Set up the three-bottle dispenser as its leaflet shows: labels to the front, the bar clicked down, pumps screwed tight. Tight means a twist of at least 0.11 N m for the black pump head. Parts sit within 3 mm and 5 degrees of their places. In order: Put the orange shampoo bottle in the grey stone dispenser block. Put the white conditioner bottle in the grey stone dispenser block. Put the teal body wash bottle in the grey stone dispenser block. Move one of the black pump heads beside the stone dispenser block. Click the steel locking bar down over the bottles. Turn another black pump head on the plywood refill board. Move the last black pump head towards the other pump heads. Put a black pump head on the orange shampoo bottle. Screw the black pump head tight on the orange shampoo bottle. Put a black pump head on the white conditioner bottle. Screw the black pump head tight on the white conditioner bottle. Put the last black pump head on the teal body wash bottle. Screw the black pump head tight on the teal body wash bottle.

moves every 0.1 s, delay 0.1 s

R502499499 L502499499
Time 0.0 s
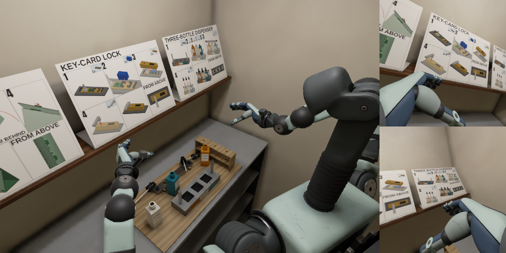C534 R543613439409537520511475596081t513490603i518589604m503590605r489590602e643576410 L458618393543532584586515451080t513510603i518411604m503411605r489410602e468641280

L504498502498502504500t500497501i500503501m500504500r500504500
L507497505496505511500t500493501i500507501m500507500r500507500
R502500500 L511498511494509519500t500490501i500510501m500510500r500510500
L516502516492511524500t500494500i500505500m500505500r500505500
L521507521491513527500t500496500i500504500m500505500r500505500
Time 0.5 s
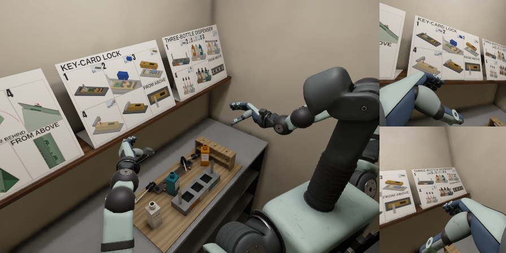C534 R543613439409537520510475596081t513490603i518589604m503590605r489590602e643576410 L462619397542550575573530439068t513501605i518421606m503420605r490419602e465634284

L524511524492515527500t500495500m500502500r500504500
L525515526494516527500t501480500i500511501m500507500r500503500
L527518527495516527500t500499500i500501500m500502500
L528520528496516526500
L529522529497517526500i500496499
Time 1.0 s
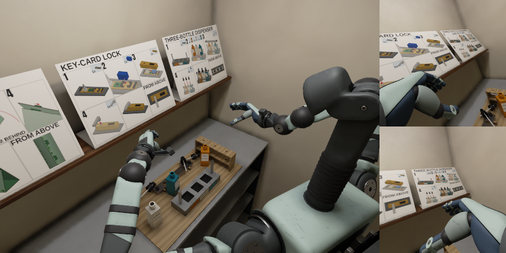C534 R543613439409537520511475596081t513490603i518589604m503590605r489590602e643576410 L475629411529578556531548418057t513494605i518425606m503424605r490423602e461622297

L530524530498519526500
L530525530500520525500
L530526530501520524500
L531528530502520524500
L530528530503521524500
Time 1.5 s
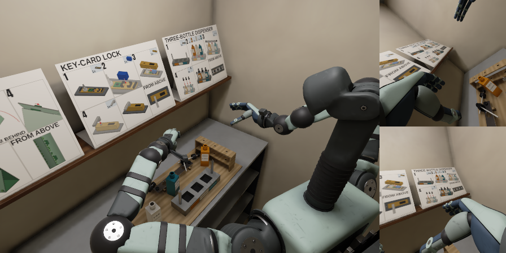C534 R543613439409537520511475596081t513490603i518589604m503590605r489590602e643576410 L490644428508587548475548416062t513498605i518423605m503424605r490423602e461612316

L530528529504522523500e505497543
L529530529505522522500
L529531529506522521500
L528531528507523521500
L527530528508524520500
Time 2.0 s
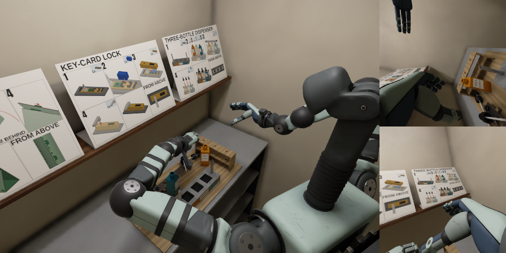C534 R543613439409537520511475596081t513490603i518589604m503590605r489590602e643576410 L504661445494583555426533441062t513498605i518423605m503424605r490423602e465611340

L526531527509524519500
L525532526511524518500
L522531525512524517500
L518530523512524516500
L515527519511522514500
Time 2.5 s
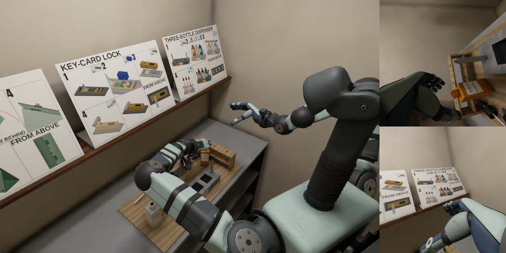C534 R543613439409537520511475596081t513490603i518589604m503590605r489590602e643576410 L516678461498569572401510487062t513498605i518423605m503424605r490423602e475618362

L511521514510519510500
L506512508507512506500
L501505502
Le500505501
L500499498500500500500
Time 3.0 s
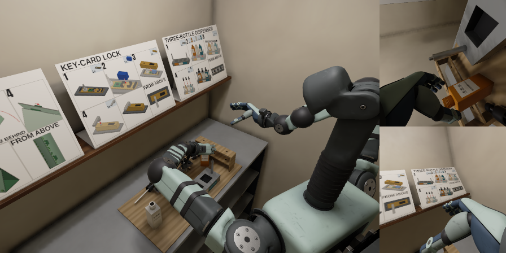C534 R543613439409537519510475596081t513490603i518589604m503590605r489590602e643576410 L520684466505562579400500506062t513498605i518423605m503424605r490423602e479623368

hold
hold
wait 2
L500498498
hold
hold
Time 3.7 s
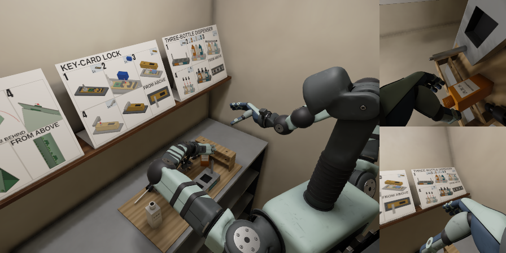C534 R543613439409537519511475596081t513490603i518589604m503590605r489590602e643576410 L520684465505562579400500507062t513498605i518423605m503424605r490423602e479623368

L501499499
hold
L501502500
L502511502
L502520504t500498500i500503500m500502500r500502500
L502522507t500495500i500505500m500505500r500505500
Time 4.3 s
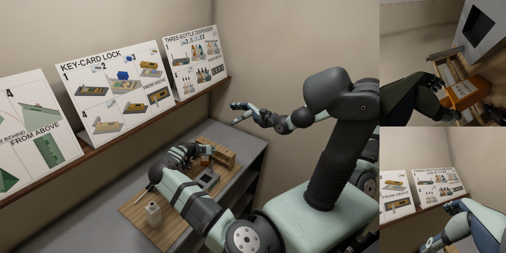C534 R543613439409537520511475596081t513490603i518589604m503590605r489590602e643576410 L520689467505562578400500507061t513498605i518424605m503424605r490423602e481626370

L501519507i500506500m500505500r500505500
L501510504t500495500i500505500m500505500r500505500
L500502500500499500500t500496500i500505500m500505500r500505500
L500499499t500496500i500505500m500505500r500505500
Lt500496500i500505500m500505500r500505500
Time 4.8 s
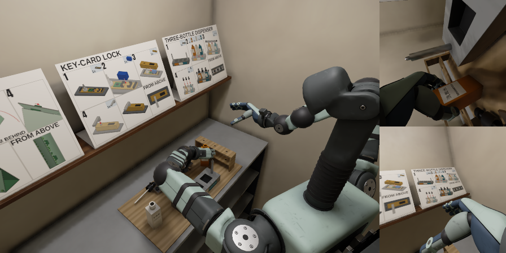C534 R544613439409537519511475596081t513490603i518589604m503590605r489590602e643576410 L520694469505562578400500506046t513491605i518432605m504432605r490431602e483631372

Lt500496500i500505500m500505500r500505500
Lt500496500i500499500m500505500r500505500
Lt500493500i500503500m500501500r500505500
Lt501481497i500510499m500504499r500502500
Lt502470493i500516497m500507498r500504499
Lt502469491i499517496m500509497r500505499
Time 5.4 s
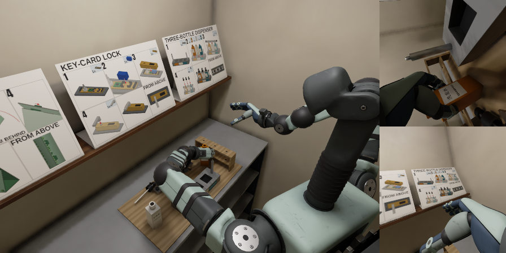C534 R543613439409537519511475596081t513490603i518589604m503590605r489590602e643576410 L520694469505562578400500506040t513488605i518435605m503435605r489435602e483631372

L501498499t502468490i499519495m500511497
L501492499
L501482498
L503469495500498501500
L506459490499495501500e492471488
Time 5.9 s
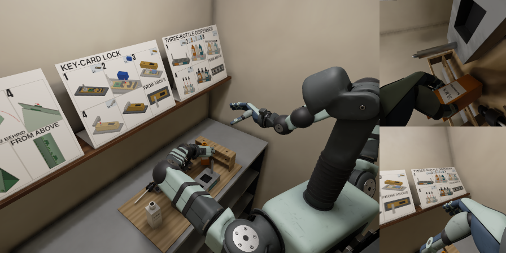C534 R543613440409537519510475596081t513490603i518589604m503590605r489590602e643576410 L521687469504562578400500505039t514487605i517436605m503436605r489436602e482625371

L511453482498492501500e490465482
L516451474498489502500
L519453469498488502500
L521456466498488502500
L522459464498488502500
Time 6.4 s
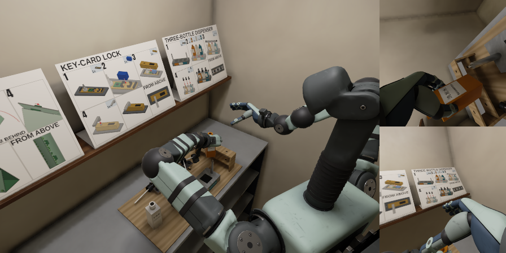C534 R543613439409537519510475596081t513490603i518589604m503590605r489590602e643576410 L528663455486565575401496485039t514487605i517436605m503436605r489436602e479603359

L523463463498487501500t499468490r501505499e507466481
L526471459498485501500e513467484
L525484459498484502500e521468490
L518504470499487502500e520481502
L511518483500491501500
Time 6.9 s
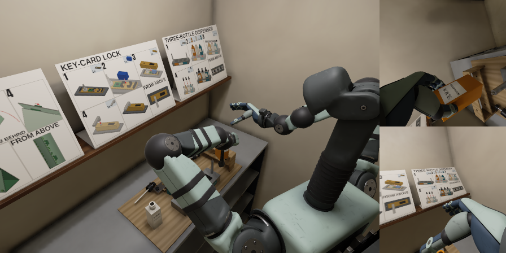C534 R544613439409537520511475596081t513490603i518589604m503590605r489590602e643576410 L540652435465566566409492459039t513487605i517436605m503436605r490436602e487586352

L504515493500495500500
hold
hold
hold
hold
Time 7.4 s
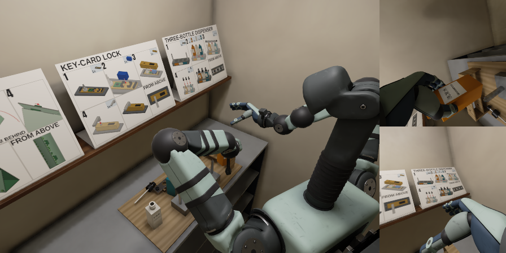C534 R543613439409537519511475596081t513490603i518589604m503590605r489590602e643576410 L541656434462566565411492455039t513487605i517436605m503436605r490436602e489586355

hold
B500500505
B501500517
B501501533
B502502548
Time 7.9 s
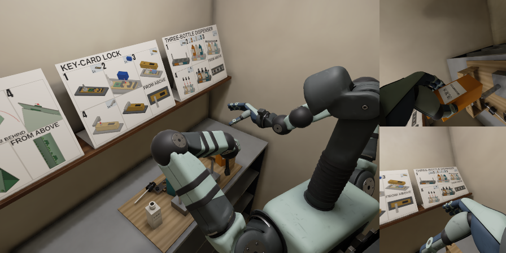C534 R538613437408537515506475597081t513490603i518589604m503590605r489590602e638576413 L535656432459566563413492451039t513487605i517436605m503436605r490436602e487586350

B502502559
L499499497 B503502565
B503502568
Lt498468490 B503501565
B502501558
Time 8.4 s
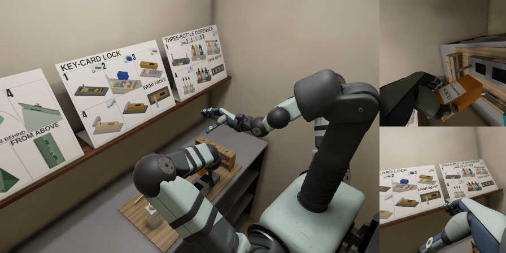C534 R510613423408537492482475595081t513490603i518589604m503590605r489590602e614576423 L509656416445566551427492432039t513487604i517436605m503436605r490436602e483586326

B501501547
B501501533
B501501516
hold
hold
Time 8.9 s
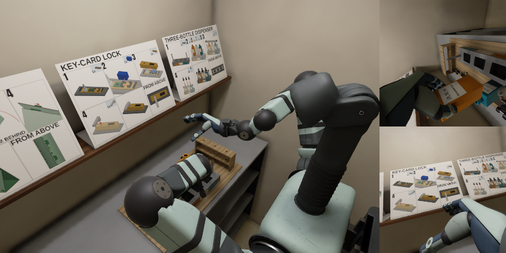C534 R500613414409537483472475593081t513490603i518589604m503590605r489590602e603576426 L500656408440566545435492424039t512487604i517436605m503436605r490436602e483586315

hold
hold
hold
L501495498501501501500t501468491i500518496r500505499
L501494498
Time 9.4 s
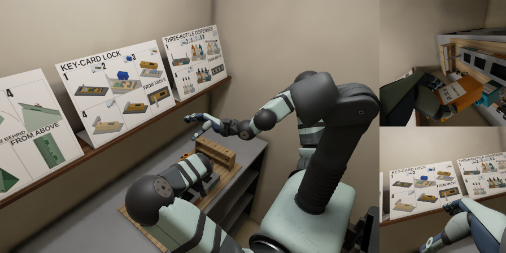C534 R500613414409537483472475593081t513490603i518589604m503590605r489590602e603576426 L500656408440566546435492425039t512487604i517436605m503436605r490436602e483586315

L501512499501501501500
L501533499501501501500
L501543500
L500541499
L501534499e488527513
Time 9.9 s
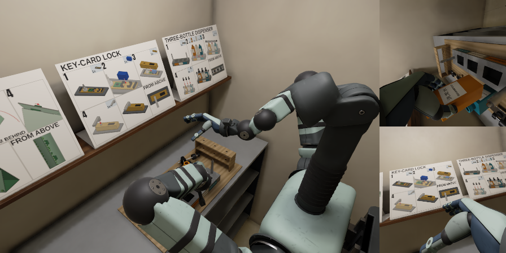C534 R500613415409537483472475593081t513490603i518589604m503590605r489590602e603576426 L500672408440565547434492425039t512488604i517436605m503436605r489436602e478595321

L502526498
L502519498
L501514499
L500508499t502468491
hold
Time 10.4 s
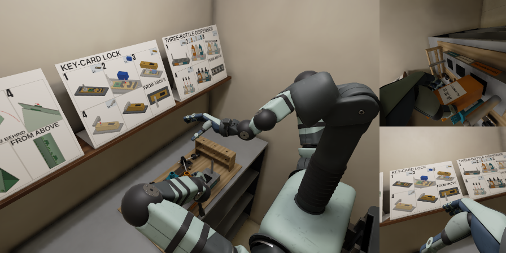C534 R500613414409537483472475593081t513490603i518589604m503590605r489590602e603576426 L500682408440565547434493426039t512488604i517436605m503436605r489436602e475603325

hold
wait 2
L501500500
L502501500500499501500
L502503499
L502503499
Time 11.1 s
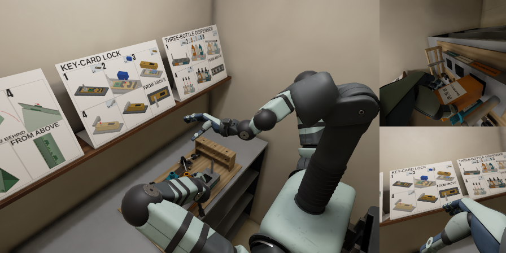C534 R500613414409537483472475593081t513490603i518589604m503590605r489590602e603576426 L500683408439564547434492425039t512488605i517436605m503436605r489436602e475604326

L501502499
L500501500
L500501501
L501501502
L501502501502500500500
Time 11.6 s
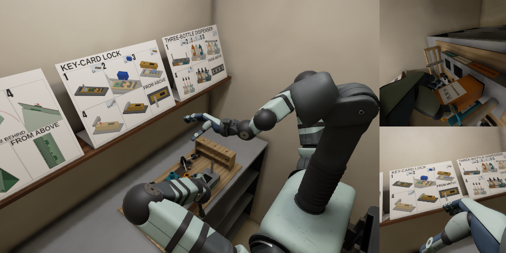C534 R500613414409537483472475593081t513490603i518589604m503590605r489590602e603576426 L500684409439564547434492425039t512488605i517436605m503436605r489436602e475605327

L501503498505500500500
L501503496505500500500
L501504496504500500500
L500504496503500500500
L500504496502500501500
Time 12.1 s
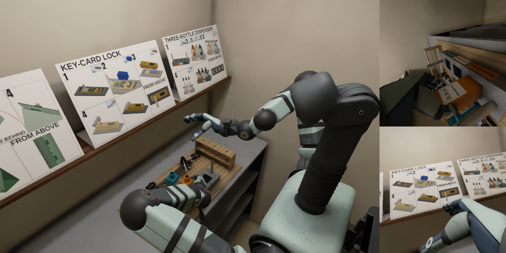C534 R500613414409537483472475593081t513490603i518589604m503590605r489590602e603576426 L501687408439561550434497425039t512488605i518436605m503436605r489436602e472610325

L501504497
L501505498501500500500
L501505499
L501505499
L501505499
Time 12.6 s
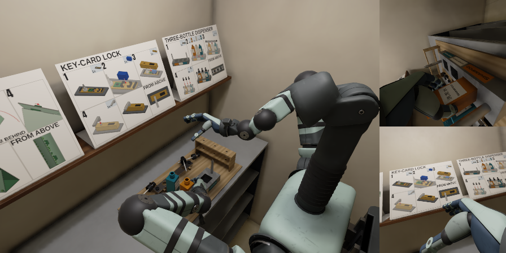C534 R500613414409537483472475593081t513490603i518589604m503590605r489590602e603576426 L501690408439560551435498424039t512488605i517436605m503436605r489436602e471614325

hold
hold
Lt502470492i500516497m501509498
Lt501486498i500507499m500504499r500502500
Lt500501500i499500500m499500500r500499500
L501498498i500499500m500499500
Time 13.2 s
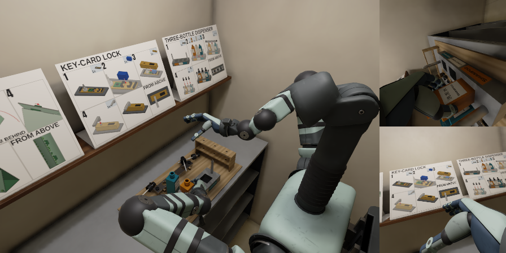C534 R500613414409537483472475593081t513490603i518589604m503590605r489590602e603576426 L501691408439560552434498425041t513489605i517435605m503435605r489435602e471614326

L504491496m500499500r500499500
L505482494500499499500t499500500i500499500m500499500r500499500e502488495
L503470491501495494500t500501500i500498500m500498500r500498500
L498461488502491487500t500505500i500494500m500494500r500494500
L487460484502487480500t500506500i500491500m500492500r500492500
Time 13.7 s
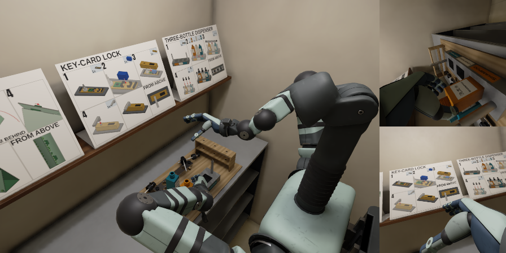C534 R500613415409537483472475593081t513490603i518589604m503590605r489590602e603576426 L501679404441565548440505420047t512492605i518432605m503432605r489432602e472605320

R499500497500499499500t500502501i500498501m500498500r500498500 L477464480502483475500t500504500i500494500m500495500r500495500
R492506493499497496500t500505501i500495501m500495500r500495500 L470469477503481472500t500501500i500499500
R485513489499494493500t500508501i500492501m500492500r500492500 L466473475504481472500t500499500
R479525485499492491500t500507500m500490500r500490500 L464478473504482472500
R477536482498492491500t500505500i500496500m500495500r500495500 L463481473504482472500e497515443
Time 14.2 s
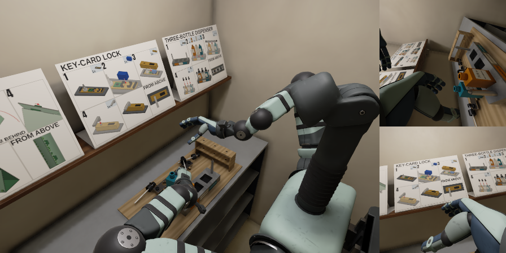C534 R495620410414545475463479591071t513497604i518581606m503581605r490581602e598578428 L486663391466586538480532408055t512495605i518427606m503427605r489427602e471601290

R477542482498493492500t500505500i500496500m500495500r500496500 L462483472504482473500e501518447
R478543483498493493500t500506501m500498500 L462485471504482473500e504521452
R480543484499493494500t500517501i500492501m500495500 L463487471504482473500
R480542484499493495500t500501500i500499500m500499500 L464490472504483473500
R480543484498493494500t500496499 L463492472505483472500
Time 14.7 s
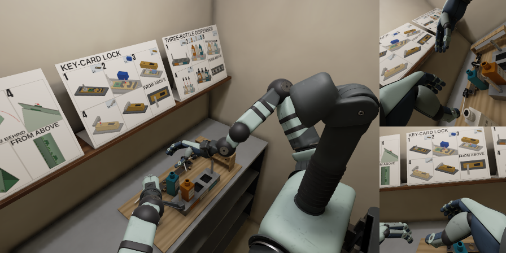C534 R482644400425555463449488585053t513510605i518574606m503575605r490578602e579587430 L466656375501592540531538413055t512494605i518427606m503427605r489427602e474612264

R480543485498493494500 L463494472505483472500
R481544485499494495500 L465497472505483472500
R481544485499494495500 L467500473505483473500
R481543485498493495500e473531500 L470504476505483473500
R482542486498493495500e475532499 L475508479505484473500
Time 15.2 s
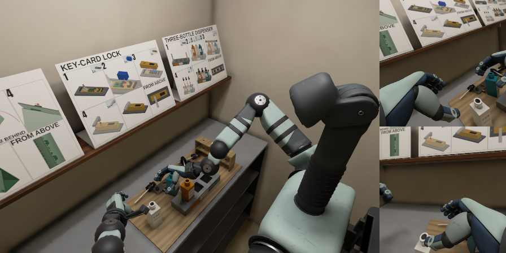C534 R471668391437562453438496578062t513502604i518577606m503576605r490578602e562601430 L448655361531577555572518434055t512494605i518427606m503427605r489427602e479623252

R486537489499494496500e479527497 L482510484504486477500
R490528491499495497500 L489510490503489483500
R496515495 L496506495502494491500
hold
L502499500500500500500
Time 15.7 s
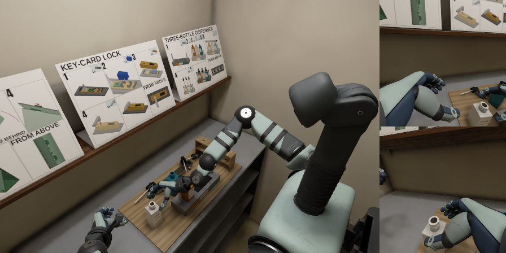C534 R466681387443564448432500574062t513502604i518577606m503576605r490578602e555610428 L442659356541564565585500447055t512494605i518427606m503427605r489427602e480627250

hold
R501499500
hold
hold
R502498500 L502499501
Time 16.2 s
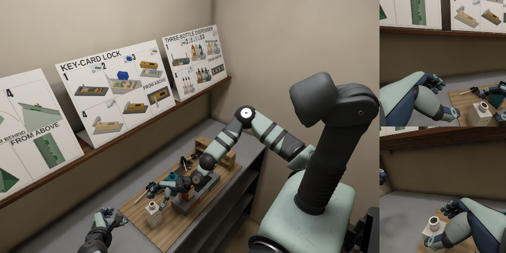C534 R466681387443564448432500574062t513502604i518577606m503576605r490578602e555610428 L442659356541564565585500447055t512494605i518427606m503427605r489427602e480626250

hold
R502499500
hold
L502499500
R500505499
R497515497500499500500
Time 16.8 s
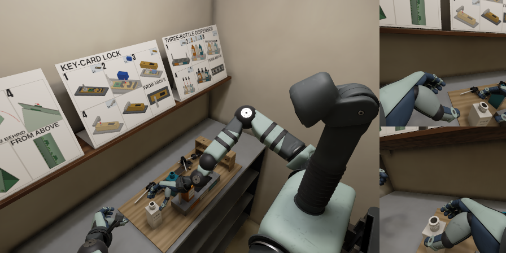C534 R466682387443564448432500574062t513502604i518577606m503576605r490578602e555611428 L442659356541564565585500447055t512494605i518427606m503427605r489427602e480626250

R494521495t500505500i500497500m500496500r500497500
R493521495t500506500i500496500m500495500r500495500
R496515495t500506500i500496500m500495500r500495500
R499507498t500505500i500496500m500495500r500495500
Rt500505500i500496500m500495500r500495500
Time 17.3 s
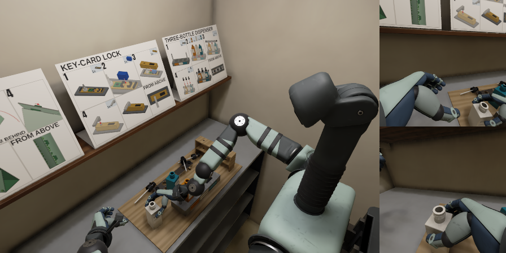C534 R463691384444564448432500573050t513508604i518572605m503571605r490572602e550618425 L442659356541564565585500447055t512494605i518427606m503427605r489427602e480626250

Rt500505500i500496500m500495500r500495500
Rt500504500i500495500m500495500r500495500
Rt500504500i500495500m499500500r500495500
Rt500499500i500495500r500495500
Rt500505500i500497500m500498500r500499500
